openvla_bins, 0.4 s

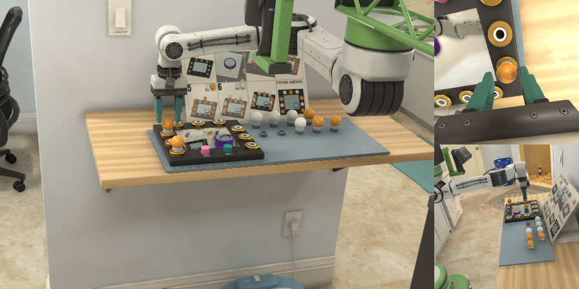R -140 -79 1701, -6 91 41, -96 7 -28, 44. Base. Camera 730, 5 -91 -41

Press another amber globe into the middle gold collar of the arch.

168 83 120 128 128 128 120 128 128 128
